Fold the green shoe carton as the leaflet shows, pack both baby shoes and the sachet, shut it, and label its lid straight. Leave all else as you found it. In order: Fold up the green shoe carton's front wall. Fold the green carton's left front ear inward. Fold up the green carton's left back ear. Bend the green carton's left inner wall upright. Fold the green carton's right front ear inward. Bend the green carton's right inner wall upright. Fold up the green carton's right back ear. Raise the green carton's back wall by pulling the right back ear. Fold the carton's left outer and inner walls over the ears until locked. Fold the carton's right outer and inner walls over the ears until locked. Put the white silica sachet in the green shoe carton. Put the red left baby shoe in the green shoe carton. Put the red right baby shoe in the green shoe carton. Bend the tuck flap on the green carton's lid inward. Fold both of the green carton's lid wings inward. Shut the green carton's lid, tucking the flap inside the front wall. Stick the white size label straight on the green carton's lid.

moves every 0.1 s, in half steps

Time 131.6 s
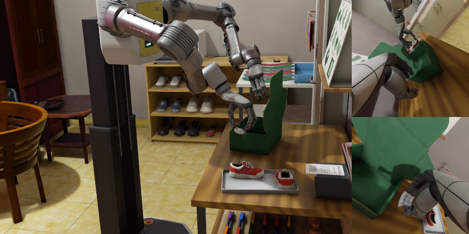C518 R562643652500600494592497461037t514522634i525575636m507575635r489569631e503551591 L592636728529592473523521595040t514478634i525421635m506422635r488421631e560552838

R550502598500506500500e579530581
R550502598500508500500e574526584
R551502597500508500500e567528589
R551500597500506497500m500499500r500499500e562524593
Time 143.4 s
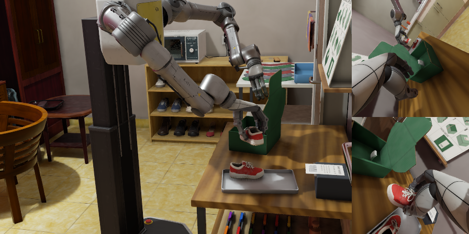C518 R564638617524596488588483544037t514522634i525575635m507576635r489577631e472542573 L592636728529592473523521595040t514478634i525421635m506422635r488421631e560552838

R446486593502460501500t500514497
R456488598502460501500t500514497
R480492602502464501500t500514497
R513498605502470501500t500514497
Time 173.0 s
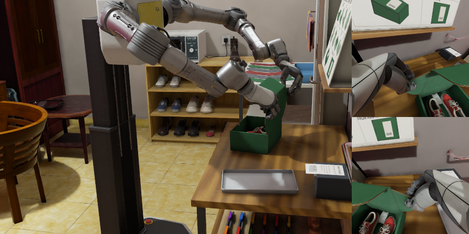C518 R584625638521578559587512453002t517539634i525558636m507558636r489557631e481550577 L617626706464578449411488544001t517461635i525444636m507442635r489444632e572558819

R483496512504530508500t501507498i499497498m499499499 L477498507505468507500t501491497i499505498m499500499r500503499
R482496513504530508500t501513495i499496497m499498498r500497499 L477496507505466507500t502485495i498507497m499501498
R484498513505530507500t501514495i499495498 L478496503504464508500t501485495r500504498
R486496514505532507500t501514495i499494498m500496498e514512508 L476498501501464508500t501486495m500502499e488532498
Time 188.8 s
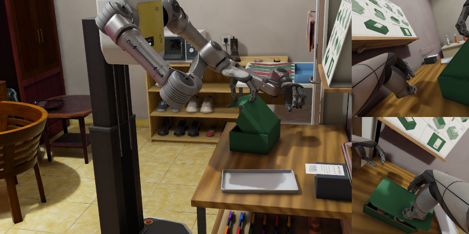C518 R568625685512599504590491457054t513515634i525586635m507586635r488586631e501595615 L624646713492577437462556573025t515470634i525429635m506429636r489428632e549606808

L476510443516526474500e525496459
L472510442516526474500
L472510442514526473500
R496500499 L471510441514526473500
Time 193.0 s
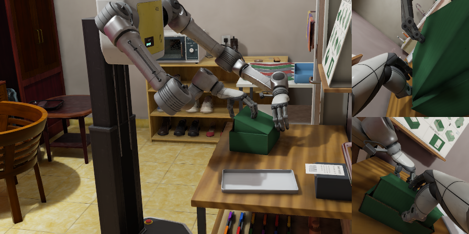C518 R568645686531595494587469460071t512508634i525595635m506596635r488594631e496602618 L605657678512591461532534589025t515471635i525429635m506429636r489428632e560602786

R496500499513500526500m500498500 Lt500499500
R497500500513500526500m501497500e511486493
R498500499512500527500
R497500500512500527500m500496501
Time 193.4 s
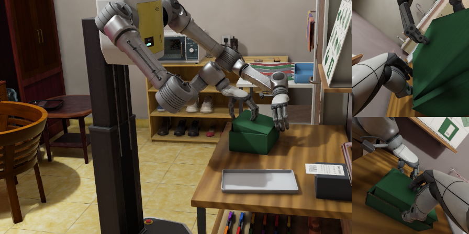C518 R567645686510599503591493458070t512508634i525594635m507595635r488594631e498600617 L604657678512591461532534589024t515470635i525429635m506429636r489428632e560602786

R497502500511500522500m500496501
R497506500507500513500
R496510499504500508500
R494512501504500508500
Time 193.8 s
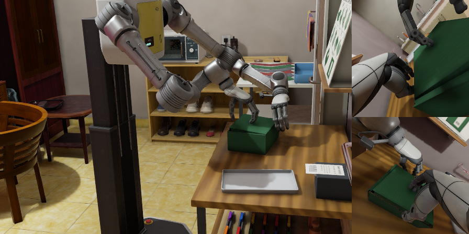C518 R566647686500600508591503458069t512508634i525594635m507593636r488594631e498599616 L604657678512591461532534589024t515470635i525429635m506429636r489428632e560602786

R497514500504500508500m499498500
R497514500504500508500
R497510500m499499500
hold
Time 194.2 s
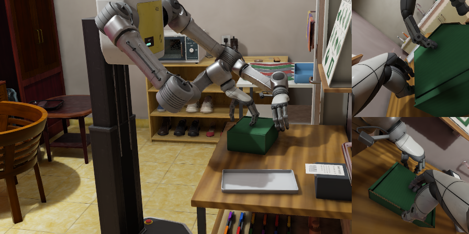C518 R566649687496599510591508459068t512508634i525594635m506592635r488594631e498600617 L605657678512591461532534589024t515470635i525429635m506429636r489428632e560602786

R494490501500500497500 L504482508
R493464499496500489500e508488493 L515454522
R494440501492500481500m500501500e513482493 L525432533500498500500
R493430502489500478500e514484496 L527426537
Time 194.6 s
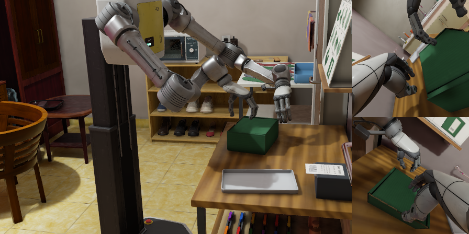C518 R566642687503600507591500459068t512508634i525594635m506592636r488594631e499598616 L608649682512591461531534589024t515470635i525429635m506429636r489428632e563598791

R493446502491500483500e511488499 L520442529
R496472502m501501500 L510470513
hold
hold
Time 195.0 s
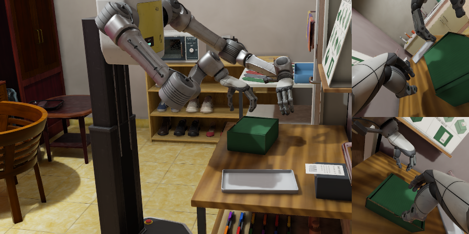C518 R566635687511599503591491459069t512508634i525594635m507594635r488594631e500596616 L611642686512591461531534589024t515470635i525429635m506429636r489428632e565594794

hold
hold
L496498502
R496496502
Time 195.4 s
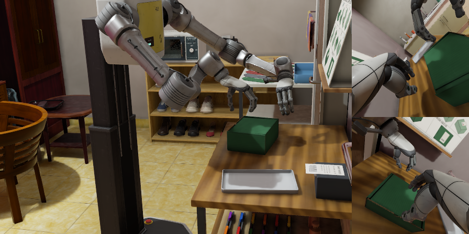C518 R566635687511599503591491459069t512508634i525594635m507594635r488594631e501596616 L611642686512591461531534589024t515470635i525429635m506429636r489428632e565594794

hold
hold
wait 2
L498498503 B500498500
L499498507 B501497500
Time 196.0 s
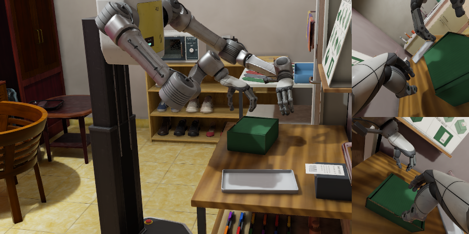C518 R566635687511599503591491459069t512508634i525594635m507594635r488594631e501596616 L611642686512591461531534589024t515470635i525429635m506429636r489428632e565594794

L501498508 B501495500
L500496510 B501494500
L502498514 B501492500
L501496518 B502490500
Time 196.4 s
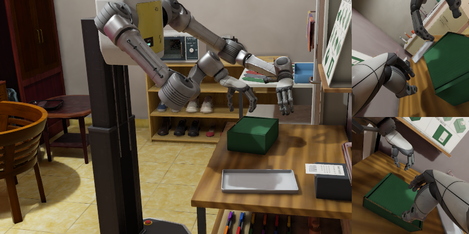C518 R565635684511599503591491459069t512508634i525594635m507594635r488594631e500596613 L611642686512591461531534589024t515470635i525429635m506429636r489428632e564594794

L504498521 B502488500
L505498522 B502488500
L504498524 B502487500
L503498528 B503486500
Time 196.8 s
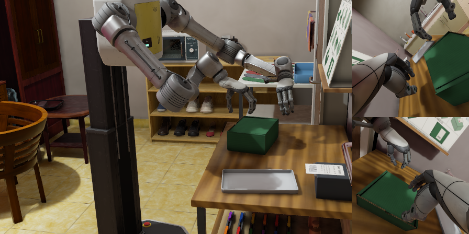C518 R564635679511599503591491459069t512508634i525594635m507594635r488594631e499596608 L611642686512591461531534589024t515470635i525429635m506429636r489428632e562593792

L503498531 B503485500
L506498531 B502484500
L506496531 B502483500
L503496531 B503483500
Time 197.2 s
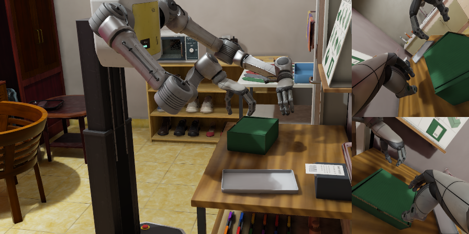C518 R562635673511599503591491459069t512508634i525594635m507594635r488594631e497596602 L611642686512591461531534589024t515470635i525429635m506429636r489428632e559593789

L505498532 B503483500
L508500532 B503483500
L506498531 B503484500
L505498529 B503484500
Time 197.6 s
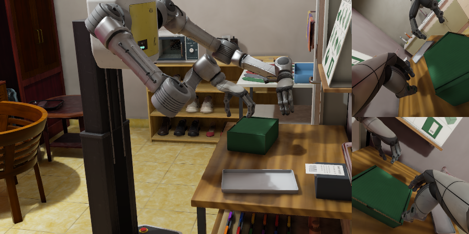C518 R561635666511599503591491459069t512508634i525594635m507594635r488594631e495596595 L611642686512591461531534589024t515470635i525429635m506429636r489428632e556592786

L506498531 B502484500
L505498529 B502485500
L503496525 B502486500
L504498524 B502487500
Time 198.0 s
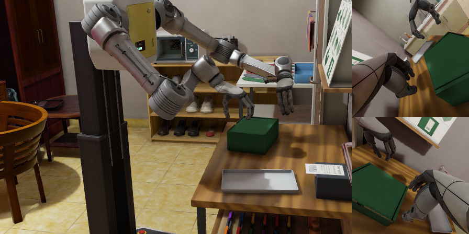C518 R559635660511599503591491459069t512508634i525594635m507594635r488594631e494596588 L611642686512591461531534589024t515470635i525429635m506429636r489428632e553591783

L505498522 B502488500
L502498520 B502490500
L502498517 B502491500
L502498514 B501493500
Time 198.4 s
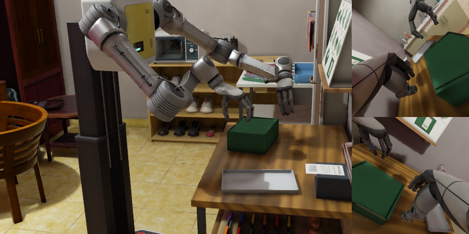C518 R558635655511599503591491459069t512508634i525594635m507594635r488594631e493596584 L611642686512591461531534589024t515470635i525429635m506429636r489428632e552591781

L500498510 B501494500
L497498508 B501496500
L496498505
L499498502
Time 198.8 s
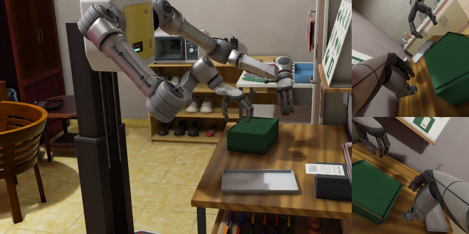C518 R557635653511599503591491459069t512508634i525594635m507594635r488594631e492596582 L611642686512591461531534589024t515470635i525429635m506429636r489428632e551591780

hold
hold
hold
hold
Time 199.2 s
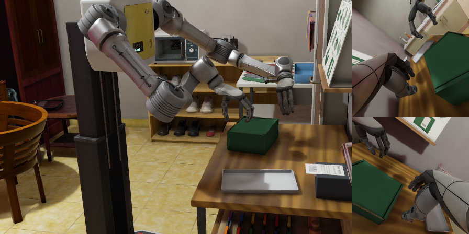C518 R557635654511599503591491459069t512508634i525594635m507594635r488594631e492596582 L611642686512591461531534589024t515470635i525429635m506429636r489428632e551591780

R511502458494498488500t500502500i500498500m500497500r500497500 L485490522508490503500t500502500i500498500m500498500r500499500
R526506416490496477500t501505500i500494500m500494500r500494500 L477484545517478508500t499505500i500495500m500495500r500495500
R532508395488494470500t501509500i500491500m500491500r500491500e453472427 L471480556520474511500t499508500i500492500m500492500r500492500
R531508397488494470500t502510500i500490500m500490500r500490500e454472433 L469480555520474511500t499508500i500491500m500492500r500491500
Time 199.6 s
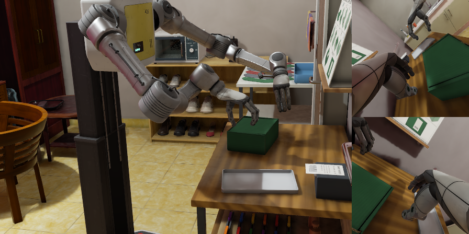C518 R563636640524597497590477462058t512513634i525588635m507588635r488588631e486593572 L608640694512595471518527595034t514474635i525424635m506424636r489423632e549584790

R534508397488494470500t502511500i500489500m500489500r500489500e452476441 L471482556520474511500m500494500
R534510397488494470500t502510500i500489500m500489500r500489500e450480450 L474482556518474512500
R534510397487496469500t501509500i500489500r500490500e452482457 L474482556518474512500
R534510397487496469500t501507500i500495500m500495500r500495500e456486465 L473484553518476509500
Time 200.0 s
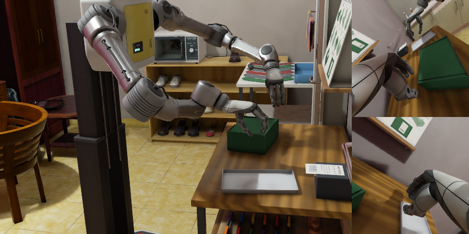C518 R572638618544589490584455469032t514526634i525574636m507575636r488574631e476589561 L602637707508599487497514599045t514479635i525418635m506418636r489417632e547571802

R533510398488494470500t500503500i500497500m500496500r500497500e460490470 L482488532511486506500
R534510397488494470500t500499500m500499500e465494477 L491494511
R535510395488496470500t500505499i500495499m500498499e473498486
R535512395488496470500t500501500i500499500m500499500e483500492
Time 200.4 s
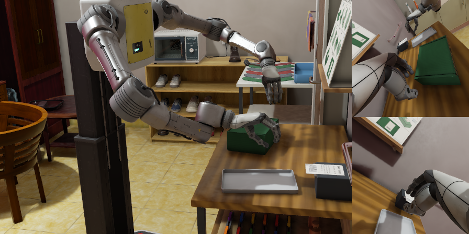C518 R580640596562577484573436477025t515529634i525570635m507572635r488571631e468587556 L600635711506599492490509599045t514479635i525418635m506418636r489417632e546566805

R536518401488494467500t500502500i500499500m500499500e496506502
R535530408488494467500t500508498i500496499m500497499e510516516
R532556434489498466500t500500501i500501500m499500500e534540545
R527578463491498467500m500501500e551558571
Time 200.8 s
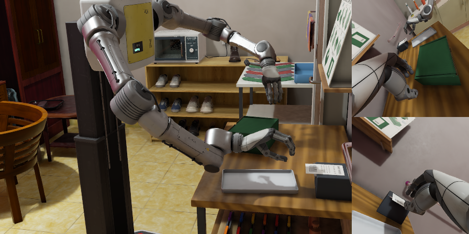C518 R589647577579558480556419485017t516535633i525567635m506569635r488571631e470591559 L600635711506599492491509599045t514479635i525418635m506418636r489417632e546566805

R516556487495498478500t499496501
hold
R497498500
hold
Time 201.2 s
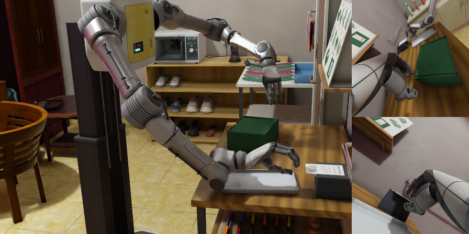C518 R592654576584550480548413488023t515531634i525570635m507571635r488571631e474596566 L600636711506599492491509599045t514479635i525418635m506418636r489417632e546566805

hold
hold
R501498498
hold
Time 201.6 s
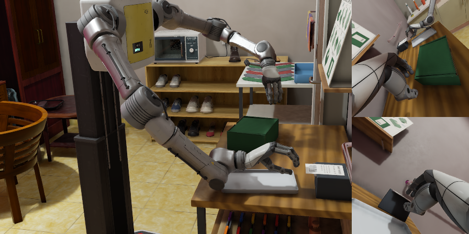C518 R592654576584550480549413488023t515531634i525570635m507571635r488571631e475596566 L600636711506599492491509599045t514479635i525418635m506418636r489417632e546566805

hold
hold
R517500491500502500500
R541502484
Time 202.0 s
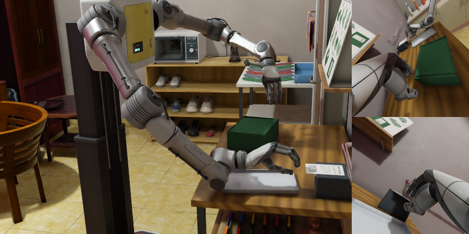C518 R593654575584550479549413488023t515531634i525570635m507571635r488571631e476596567 L600635711506599492491509599045t514479635i525418635m506418636r489417632e546566805

R552500483500502500500
R548500487
R529498492
hold
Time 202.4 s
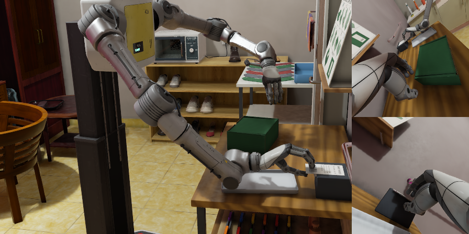C518 R603654573584550479548413487023t515531634i525570635m507571635r488571631e484597574 L600636711506599492491509599045t514479635i525418635m506418636r489417632e546566805

hold
hold
hold
hold
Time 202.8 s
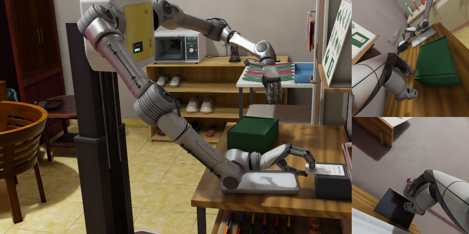C518 R603654572584550478548413487023t515531634i525570635m507571635r488571631e484597574 L600635711506599492491509599045t514479635i525418635m506418636r489417632e546566805

Rt501504500i500497500m500497500r500497500
Rt501505500i500495500m500495500r500495500
Rt501505500r500495500
Rt501504500i500495500m500495500r500495500
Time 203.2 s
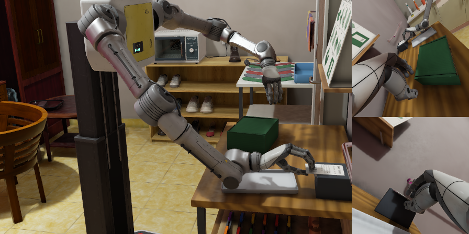C518 R603654572584550478549414487015t516535634i525566635m507567635r488567631e484597574 L600636711506599492491509599045t514479635i525418635m506418636r489417632e546566805

Rt501504500i500495500m500495500r500495500
Rt501504500i500495500m500495500r500495500
Rt501504500i500495500m500495500r500495500
Rt501504500i500495500m500495500r500495500
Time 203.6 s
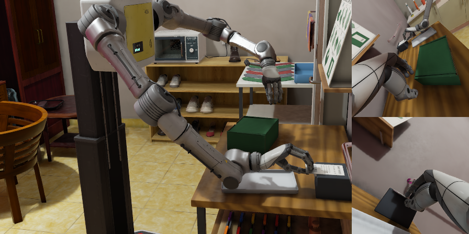C518 R603654572584550478549414487004t517540634i525560636m507561635r488561631e484597574 L600636711506599492491509599045t514479635i525418635m506418636r489417632e546566805

Rt501504500i500495500m500495500r500495500
Rt501505500i500499500m500499500
Rt500503499i500497499m500498499r500497500
Rt501507497i499495498m500497498r500495500
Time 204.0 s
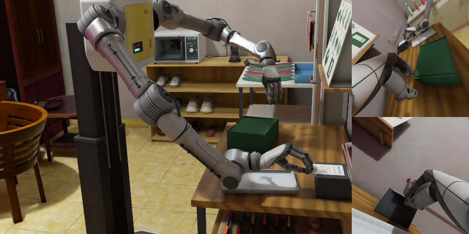C518 R603654572584550478548413487002t517541635i525559636m507559636r488556632e484597574 L600635711506599492491509599045t514479635i525418635m506418636r489417632e546566805

Rt501510496i498492497m499495498r500498499
Rt501513496i498492497r501497499
R492494501500500500500t501513496
R483486502t501512496
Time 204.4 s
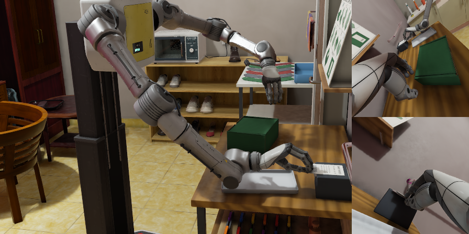C518 R603653572584550478548413488000t517543634i525558636m506558636r489556632e484596573 L600636711506599492491509599045t514479635i525418635m506418636r489417632e546566805

R472478506t501510497m500496498r500496498
R461468510t500509497i498491497m500495498
R460458509t500509497
R460454509t500508497i499493497r499500500
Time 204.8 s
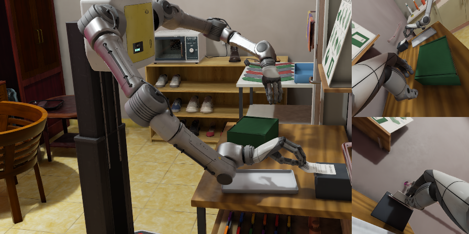C518 R597648574584550478549414487000t518544634i524556636m506557636r489552630e476594566 L600635711506599492491509599045t514479635i525418635m506418636r489417632e546566805

R457442512500500497500t500508497r500501500e464476459
R451426520498500493500t500508497m500496498e461472459
R452428541497500490500t500509497
R460448570499502492500t499509497
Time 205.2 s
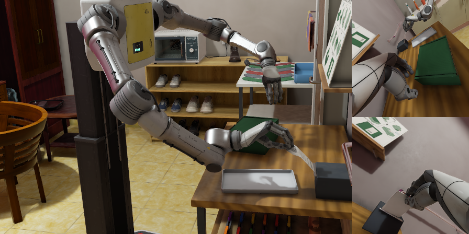C518 R587634579585547477546412488000t518544634i525556635m506557636r489553630e467589557 L600635711506599492491509599045t514479635i525418635m506418636r489417632e546566805

R471472594499504494500t499509497i498494498
R478490608498506496500t499509497r500501500e513544538
R483498612498506496500t499508497e523548549
R481500610500506497500t499508497e522550556
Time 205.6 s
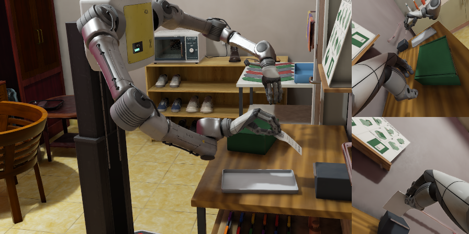C518 R582631600585545473543411487000t517544634i524556635m507557635r489554630e468597563 L600636711506599492491509599045t514479635i525418635m506418636r489417632e546567805

R481500610500506497500t499509497e521550560
R480500609t499509497e522548566
R480500609501504498500t499509497e522548569
R481498607501506498500t499509497e524546576
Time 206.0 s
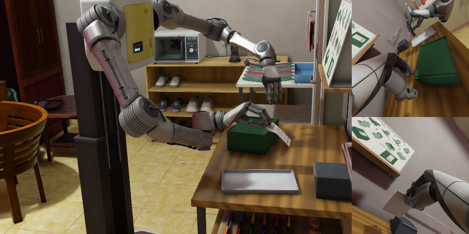C518 R578631623585544470541410485000t517544634i524556635m507557635r489554630e472607577 L600635711506599492491509599045t514479635i525418635m506418636r489417632e546566805

R481500607498506499500t498509497e523544580
R480500609498506499500t498509497e522538584
R480498609500506500500t498509497m500496498e521534589
R480498609501506498500t498509497e520532593
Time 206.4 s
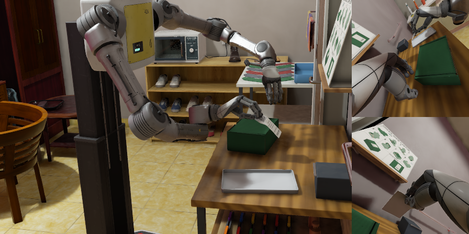C518 R575631643584543466540410484000t517544634i524556635m507557635r489554630e476616594 L600636711506599492491509599045t514479635i525418635m506418636r489417632e546566805

R481500607498506499500t498508497e518528596
R481500607498504499500t498508497e515522599
R481498607501504498500t498508497e513518602
R481498607501506498500t498509497i499495498e513512605
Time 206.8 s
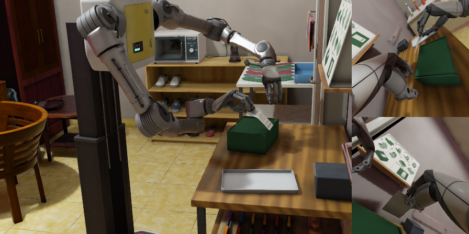C518 R571631669583542462538409482000t517544634i524556635m507557635r489554630e479621615 L600636711506599492491509599045t514479635i525418635m506418636r489417632e546566805

R484498584t498509497
R490496541t497509497
R495498506t497508497
Rt497508497
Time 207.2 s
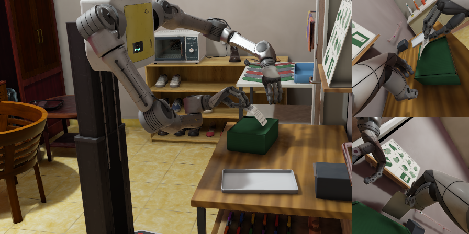C518 R569631680582542461538409482000t517544634i524556635m507557635r489554630e480622626 L600636712506599491491509599045t514479635i525418635m506418636r489417632e546566805

Rt497508497
Rt497508497
R497500500t497508497 L494498498
R496510499500502500500t497508497 L485498478502498501500
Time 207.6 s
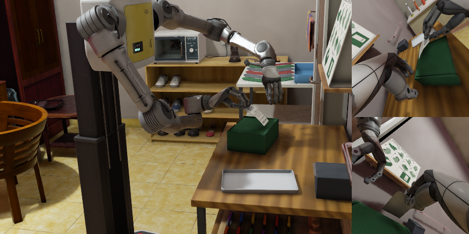C518 R569631680582542461538409482000t517544634i524556635m507557635r489554630e480622626 L600636711506599492491509599045t514479635i525418635m506418636r489417632e546566805

R492522497500504500500t497508497 L473500453503496502500
R491530495t496508497 L469502439503494502500
R488530498t496508497 L467500438503494502500
R488528503t496508498 L468500441503494502500
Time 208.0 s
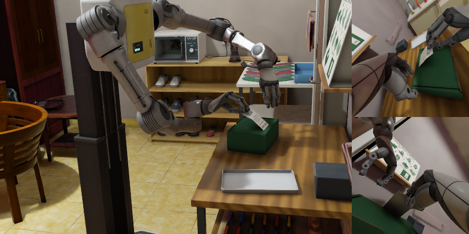C518 R568636679581542459538409481000t517543633i524556635m507556635r489554630e478623628 L595636702505600493487507599045t514479635i525418635m506418636r489417632e551566800

R485528506t496508498 L468500441503496502500
R482526506500500503500t496508497 L468500441503496502500
R483526505502500504500t496508497 L466500443503494502500
R483526505505500507500t496508497 L468500441503494502500
